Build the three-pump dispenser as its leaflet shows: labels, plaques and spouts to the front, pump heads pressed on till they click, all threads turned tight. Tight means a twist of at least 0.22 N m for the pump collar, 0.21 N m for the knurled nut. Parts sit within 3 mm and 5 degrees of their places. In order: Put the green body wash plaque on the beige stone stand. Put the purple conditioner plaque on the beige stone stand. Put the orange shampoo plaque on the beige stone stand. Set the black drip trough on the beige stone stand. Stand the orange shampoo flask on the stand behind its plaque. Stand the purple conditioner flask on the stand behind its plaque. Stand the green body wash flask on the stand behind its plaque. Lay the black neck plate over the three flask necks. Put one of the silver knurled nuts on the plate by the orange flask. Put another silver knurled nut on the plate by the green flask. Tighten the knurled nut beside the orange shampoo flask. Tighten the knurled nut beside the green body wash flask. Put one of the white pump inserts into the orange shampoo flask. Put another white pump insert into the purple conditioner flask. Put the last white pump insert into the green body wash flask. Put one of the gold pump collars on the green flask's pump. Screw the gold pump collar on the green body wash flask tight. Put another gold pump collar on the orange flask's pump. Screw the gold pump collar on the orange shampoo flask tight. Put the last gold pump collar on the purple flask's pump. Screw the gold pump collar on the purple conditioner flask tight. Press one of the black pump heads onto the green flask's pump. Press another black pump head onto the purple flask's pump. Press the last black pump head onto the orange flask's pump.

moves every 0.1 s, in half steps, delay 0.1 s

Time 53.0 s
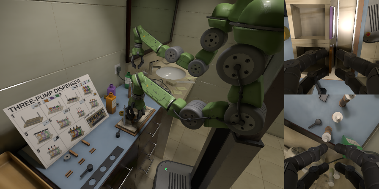C531 R498601524500600500400500497010t518487647i518512646m482512646r482487646e557559479 L500642417494600503587507452012t518514646i518486647m482486646r482514647e562587364

R507514434500514500500 L518444481500492497500
R510518410500518500500 L543452455500486497500
R512520397500520500500 L566476429500482497500
R511524390500522500500 L555498409499480499500
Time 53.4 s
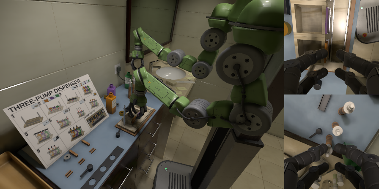C531 R499604513500600500400500505010t518487647i518512646m482512646r482487646e561564472 L505634413495600503590506457012t518514646i518486647m482486646r482514647e566584361

R508530393500522500500e532530449 L527510399497478497500
R500540400499522499500e526532457 L486516402499478496500e525496480
R493550406497522500500 L449516408499478496500
R485566419497522500500 L429514416497480497500
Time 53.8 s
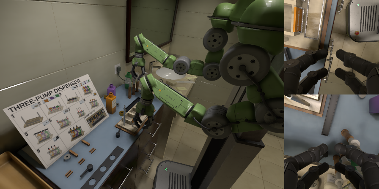C531 R501610490499600501402499522010t518487647i518512646m482512646r482487646e568571460 L511634392497600503596504471012t518514646i518486647m482486646r482514647e577583351

R479576432499522499500 L422512423497480497500
R477588448500522500500 L417512424497478497500
R475590461499522501500 L417510427496480498500
R483584475499518501500 L427508434497482500500
